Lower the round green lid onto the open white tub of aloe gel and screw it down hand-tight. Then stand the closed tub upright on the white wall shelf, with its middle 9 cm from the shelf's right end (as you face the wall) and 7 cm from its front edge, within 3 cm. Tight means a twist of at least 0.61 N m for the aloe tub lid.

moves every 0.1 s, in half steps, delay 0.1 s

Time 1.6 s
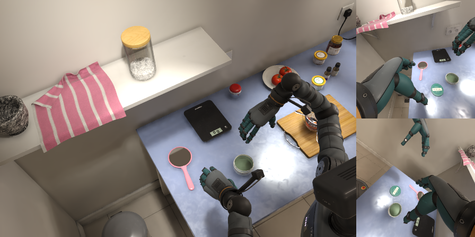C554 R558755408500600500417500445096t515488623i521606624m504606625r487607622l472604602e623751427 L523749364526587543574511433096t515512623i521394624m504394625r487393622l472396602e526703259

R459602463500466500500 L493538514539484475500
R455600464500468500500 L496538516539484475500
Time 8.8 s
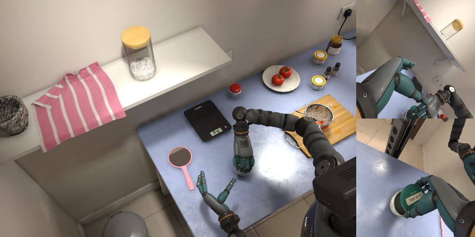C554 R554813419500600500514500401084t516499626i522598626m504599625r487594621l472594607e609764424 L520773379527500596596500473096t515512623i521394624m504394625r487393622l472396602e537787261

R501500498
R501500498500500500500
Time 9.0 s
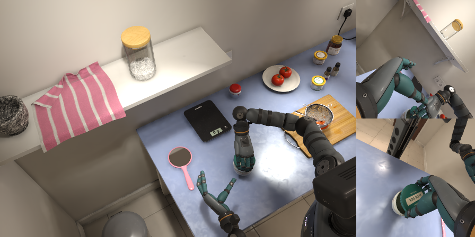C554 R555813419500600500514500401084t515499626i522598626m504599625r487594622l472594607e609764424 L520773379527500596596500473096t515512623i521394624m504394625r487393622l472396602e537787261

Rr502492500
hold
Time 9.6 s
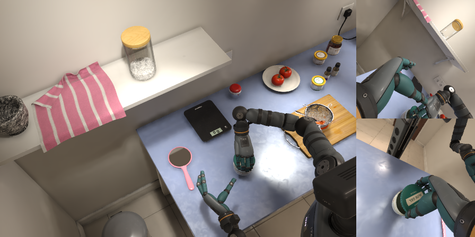C554 R555813419500600500515500401084t514498626i522597626m504599625r488594622l472594607e609765424 L520773379527500596596500473096t515512623i521394624m504394625r487393622l472396602e537787261

R500510500505500497500t503551495i497469501r501493500
R500510500505500497500
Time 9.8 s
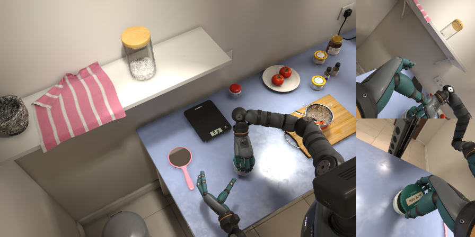C554 R555815419502600503515502401084t514498626i522597626m504599625r488594622l472594607e608765424 L520773379527500596596500473096t515512623i521394624m504394625r487393622l472396602e537787261

R501508498505500497500
R501508498i498469500r501496501
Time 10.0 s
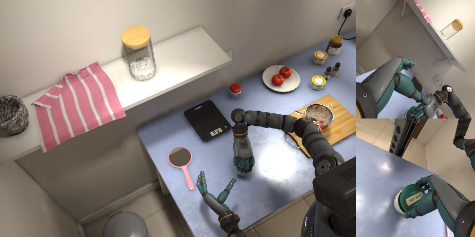C554 R555816420503600504515504401084t515499626i521598626m504599625r487594621l472594607e607766424 L520773379527500596596500473096t515512623i521394624m504394625r487393622l472396602e537787261

R501510498504500499500
R501510498r501494501
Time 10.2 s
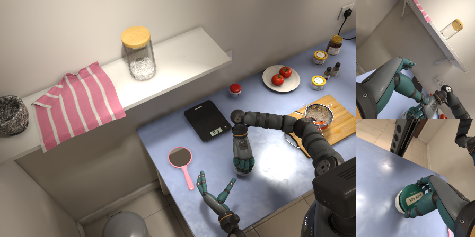C554 R554817420504600506515505401084t516499626i521598626m504599625r487594622l472594607e607766423 L520773379527500596596500473096t515512623i521394624m504394625r487393622l472396602e537787261

R501510498
R501510498
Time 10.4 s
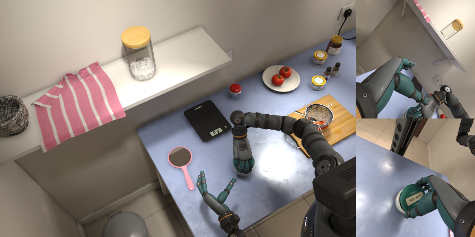C554 R554819420504600507515506401084t516498626i521598626m504598625r487594622l472594607e607766423 L520773379527500596596500473096t515512623i521394624m504394625r487393622l472396602e537787261

R503510497
R504506501
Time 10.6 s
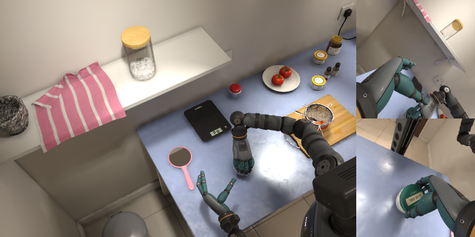C554 R555820420505600507515506401084t516498626i521598626m504598625r487594622l472594607e607767423 L520773379527500596596500473096t515512623i521394624m504394625r487393622l472396602e537787261

R505502503t501550495r502493500
R505500503
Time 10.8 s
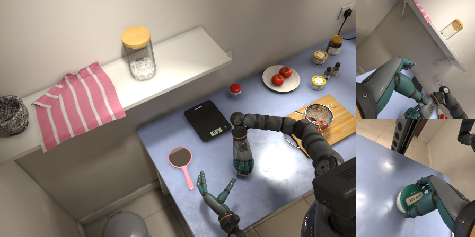C554 R555821420504600507515506401084t516498626i521598626m504598625r487594622l472594607e607767423 L520773379527500596596500473096t515512623i521394624m504394625r487393622l472396602e537787261

R505500503498500501500
R505502503495500503500
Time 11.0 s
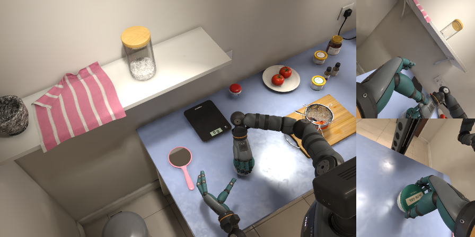C554 R555821421504600507515506401084t515498626i521597626m504598625r488594622l472594607e607767423 L520773379527500596596500473096t515512623i521394624m504394625r487393622l472396602e537787261

R504504501493500506500
R504506501493500506500
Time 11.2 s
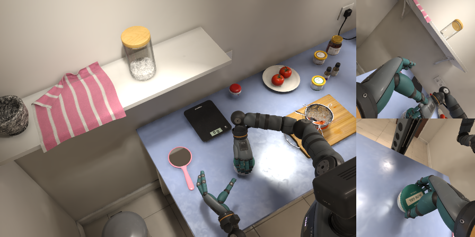C554 R555821421503600504515504401084t515498626i521597626m504598625r488594622l472594607e608767423 L520773379527500596596500473096t515512623i521394624m504394625r487393622l472396602e537787261

R504506499493500506500
R501506498
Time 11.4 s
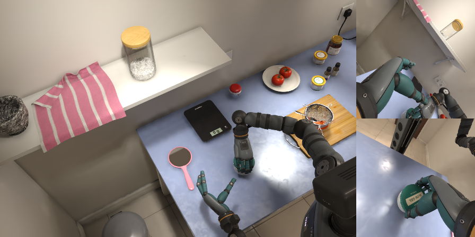C554 R556822421500600501515501401084t515498626i521597626m504598625r488594622l472594607e608767423 L520773379527500596596500473096t515512623i521394624m504394625r487393622l472396602e537787261

R501508498
R501508498
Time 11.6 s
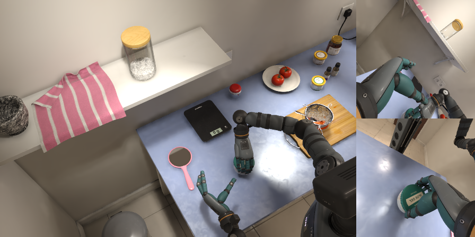C554 R556823421500600500514500401084t516498626i521597626m504598625r488594622l472594607e608767423 L520773379527500596596500473096t515512623i521394624m504394625r487393622l472396602e537787261

R501508498
R501498498
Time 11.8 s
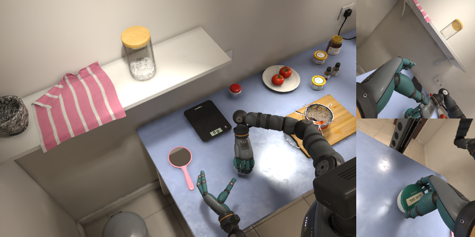C554 R556823421499600500514500401084t516498626i521597626m504598625r488594622l472594607e608768423 L520773378527500596596500473096t515512623i521394624m504394625r487393622l472396602e537787261

hold
hold
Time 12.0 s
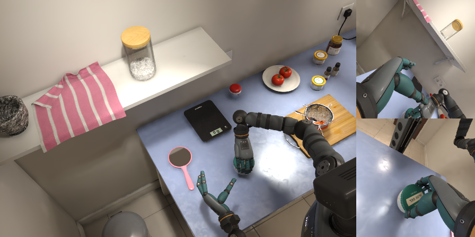C554 R556823421500600500514500401084t516498626i521597626m504598625r488594622l472594607e608767423 L520773379527500596596500473096t515512623i521394624m504394625r487393622l472396602e537787261

Rt500550495m502485500
hold
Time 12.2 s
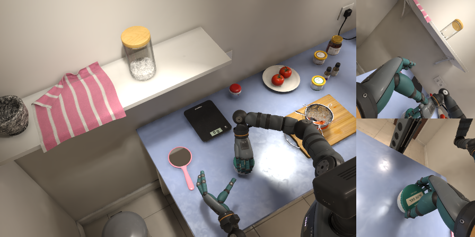C554 R556823421500600500514500401084t515498626i521597626m504598625r488594622l472594607e608767423 L520773379527500596596500473096t515512623i521394624m504394625r487393622l472396602e537787261

hold
R501504498500500500500
R501514498
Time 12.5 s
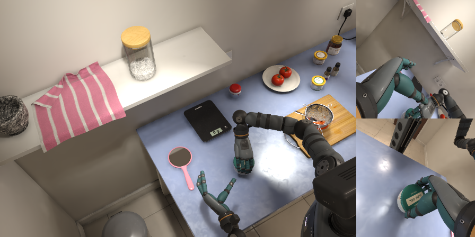C554 R556823421500600500514500401084t515498626i521597626m504598625r488594622l472594607e608768423 L520773379527500596596500473096t515512623i521394624m504394625r487393622l472396602e537787261

R503518495500510500500
R503518495500534500500
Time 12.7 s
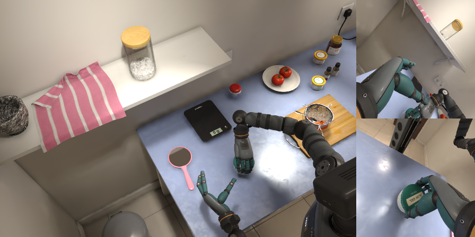C554 R556823421499600500511500401084t515498625i522597626m505598625r488594622l472594607e608768423 L520773378527500596596500473096t515512623i521394624m504394625r487393622l472396602e537787261

R502516493499554498500t503553494i499472501m500486500r500493500
R504516493501560498500
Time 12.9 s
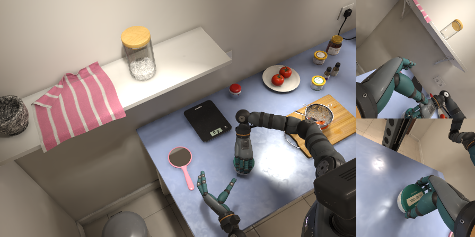C554 R556823421499600499492499400084t515498625i522597626m505598625r488594622l472594607e613766423 L520773378527500596596500473096t515512623i521394624m504394625r487393622l472396602e537787261

R504516493501560498500
R504514493500560500500m500486500r501496500
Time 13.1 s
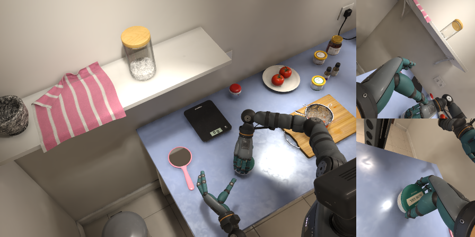C554 R556823421500600500470500405084t515499626i522597626m504598625r487594621l472594607e619764424 L520773379527500596596500473096t515512623i521394624m504394625r487393622l472396602e537787261

R504514493500560500500
R504516493499560498500
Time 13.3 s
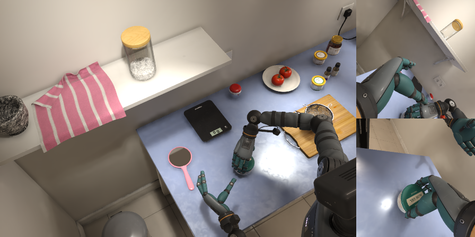C554 R556823420499600500450499414084t515499626i522597626m504599625r487595621l472594607e625759424 L520773379527500596596500473096t515512623i521394624m504394625r487393622l472396602e537787261

R504514493499560498500
R498510494500560500500
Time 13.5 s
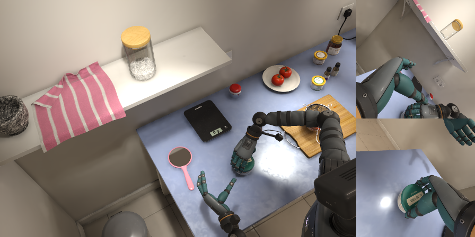C554 R555823420499600500432500427084t515499626i522597626m504599625r487595621l472594607e629752425 L520773378527500596596500473096t515512623i521394624m504394625r487393622l472396602e537787261

R502516491499560498500
R506518492498562499500
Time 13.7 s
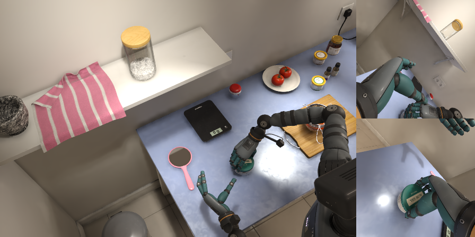C554 R554824420499600501418500443084t515499626i522597626m504599625r487595621l472594607e631748425 L520773378527500596596500473096t515512623i521394624m504394625r487393622l472396602e537787261

R509514494498564499500
R509514494499562498500
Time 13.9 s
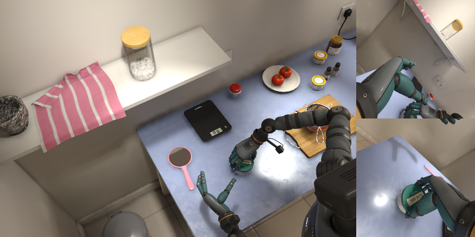C554 R554824419499600500407499464084t514499626i522597626m504599625r487595621l472594607e636750423 L520773378527500596596500473096t515512623i521394624m504394625r487393622l472396602e537787261

R507514494499548498500
R507512494498526499500
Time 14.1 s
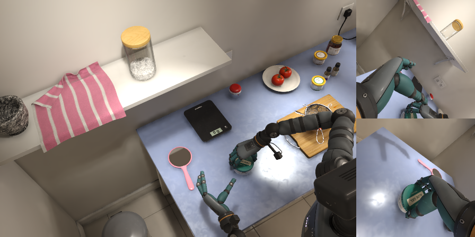C554 R554824419499600501402499482084t513499626i523597626m504599625r487595621l472594607e639751422 L520773378527500596596500473096t515512623i521394624m504394625r487393622l472396602e537787261

Rr501493501
hold
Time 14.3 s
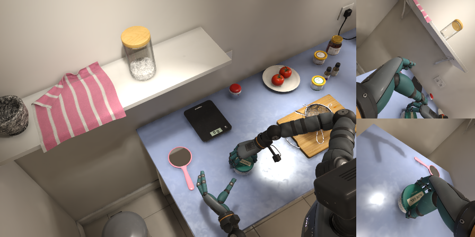C554 R554824419499600500401499485084t513499626i523597626m504599625r487595621l472594607e639751421 L520773379527500596596500473096t515512623i521394624m504394625r487393622l472396602e537787261

hold
R507484496e515520488 L507516517
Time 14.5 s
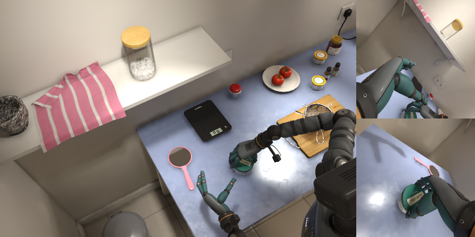C554 R554824419499600500401499485084t513499626i523597626m504599625r487595621l472594607e639751421 L520773379527500596596500473096t515512623i521394624m504394625r487393622l472396602e537787261

R505452495e523538477 L512534536
R483418492500498500500e504526491 L518540543
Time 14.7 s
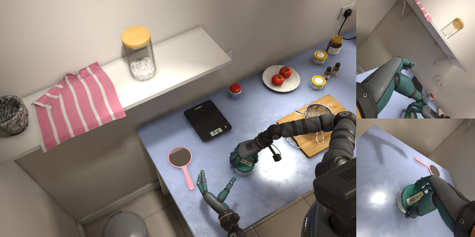C554 R555819419500600500401500485084t515499626i523598626m504599625r487595622l472594607e642755419 L521777383527500596596500473096t515512623i521394624m504394625r487393622l472396602e539790266

R467404486500496500500e477492514 L515540540
R452400482500496500500 L511538534
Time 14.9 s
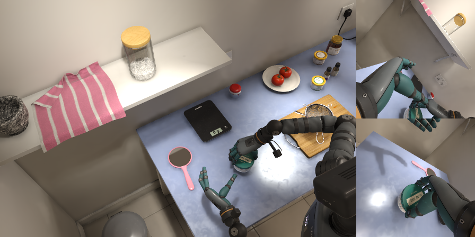C554 R551809418500600500401500484084t515499626i523598626m504599625r487595622l472594607e640755420 L522781388527500596596500473096t515512623i521394624m504394625r487393622l472396602e542793270

R445404479500494500500 L509530527
R442410478500494500500t501552494r501493500 L507516513
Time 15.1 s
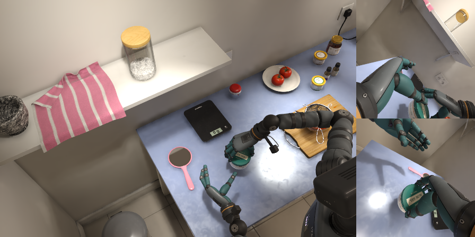C554 R545799416500600500402500482084t515499626i523598626m504599625r487595622l472594607e634750424 L523785391527500596596500473096t515512623i521394624m504394625r487393622l472396602e545795274

R445416479499494498500 L504504501
R452426482500494500500 L501500498
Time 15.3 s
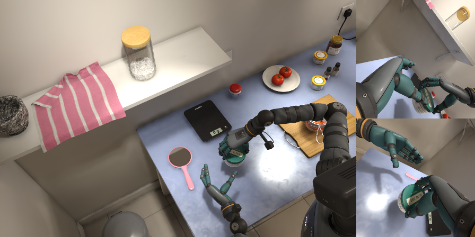C554 R539790414501600500402501480084t515500626i523598626m504599625r487595621l472594607e627741427 L524785392527500596596500473096t515512623i521394624m504394625r487393622l472396602e546796274

R460438484500496500500
R470452487500496500500
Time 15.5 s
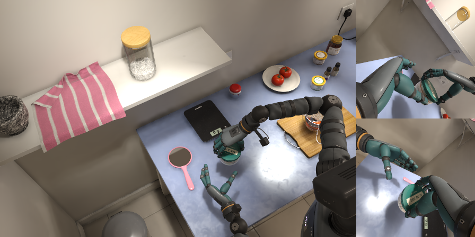C554 R534783412502600500402502478084t515500626i523598626m504599625r487595621l472594607e622734428 L523786392527500596596500473096t515512623i521394624m504394625r487393622l472396602e546796275

R477462490
R488478493t500552494
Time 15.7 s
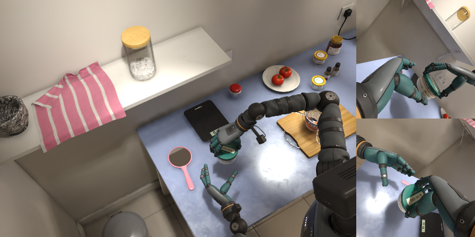C554 R532780412502600500403502477084t515500626i523598626m504599625r487595621l472594607e620732428 L524786392527500596596500473096t515512623i521394624m504394625r487393622l472396602e546796275

hold
hold
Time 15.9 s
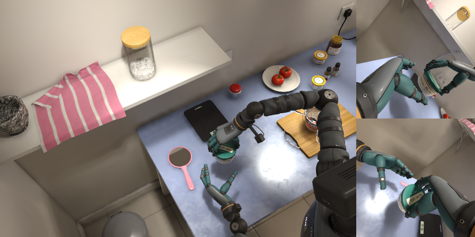C554 R530778411502600500403501477084t514500626i523598626m504599625r487595621l472594607e618729428 L524785392527500596596500473096t515512623i521394624m504394625r487393622l472396602e546796275

hold
hold
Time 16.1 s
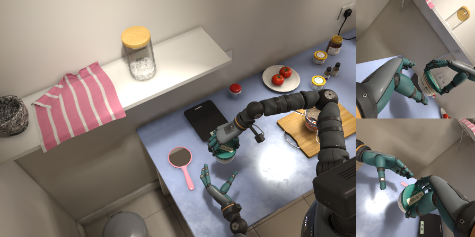C554 R530778411501600500403501477084t514500626i523598626m504599625r487595621l472594607e619729428 L524785392527500596596500473096t515512623i521394624m504394625r487393622l472396602e546796275

hold
R503500497 L499500496
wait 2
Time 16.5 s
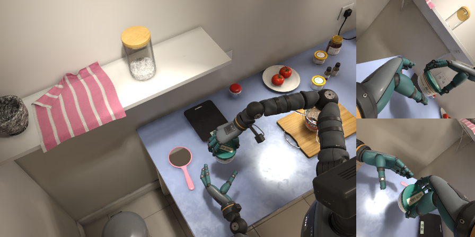C554 R531778411501600500403501477084t514500626i523598626m504599625r487595621l472594607e619730428 L523786392527500596596500473096t515512623i521394624m504394625r487393622l472396602e546796274

hold
L509500518
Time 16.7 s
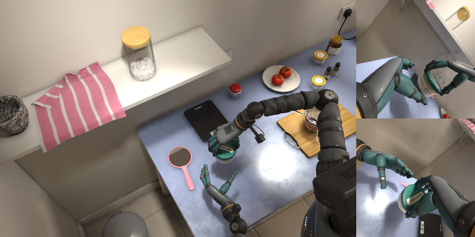C554 R531778411501600500403501477084t514500626i523598626m504599625r487595621l472594607e619730428 L523786392527500596596500473096t515512623i521394624m504394625r487393622l472396602e546796274

Rt500551494 L515500542
R501498498 L519500557
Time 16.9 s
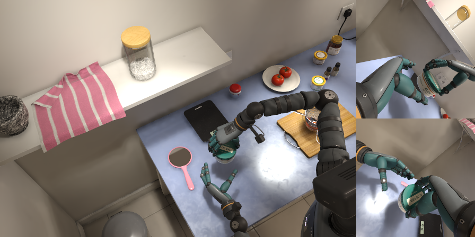C554 R531778411501600500403501477084t513500626i523598626m504599625r487595621l472594607e619730428 L525786397527500596596500473096t515512623i521394624m504394625r487393622l472396602e547796279

L520500559e513498563
L519500555e507492558
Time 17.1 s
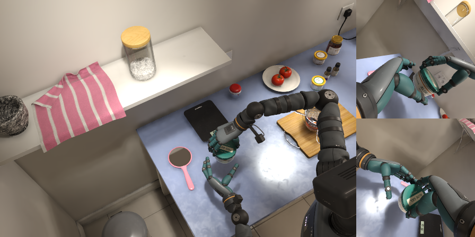C554 R531779411501600500403501477084t512500626i523597626m504600625r487595621l472594607e619730428 L527786404527500596596500473096t515512623i521394624m504394625r487393622l472396602e549796286

L515498548e506488552
L512498538e503488543
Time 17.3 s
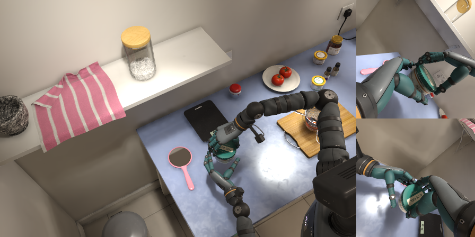C554 R531779411501600500403501477084t512500626i523597626m504600625r487596621l472594607e619730428 L528786409527500596596500473096t515512623i521394624m504394625r487393622l472396602e550795292

L512498528e500488533
L508500514e499492519
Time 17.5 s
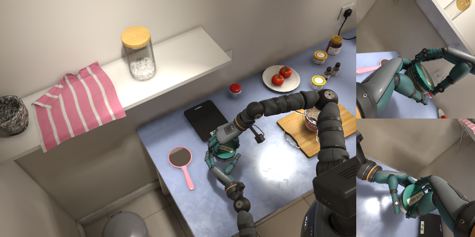C554 R531779411501600500403501477084t512500626i523597626m504600625r487596621l472594607e619730428 L529786413527500596596500473096t515512623i521394624m504394625r487393622l472396602e550794295

Rt503551494m501484500r502491501 L502498501e498496509
hold
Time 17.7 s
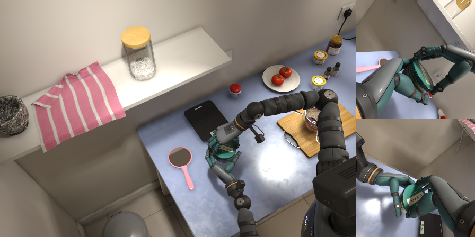C554 R531779411501600500403501477084t513500626i523597626m504600625r487596621l472594607e619730428 L530786414527500596596500473096t515512623i521394624m504394625r487393622l472396602e550794296

Lt500498501i500503501m500503500r500503500l500502501
Lt500492501i500508501m500508500r500508500l500506503
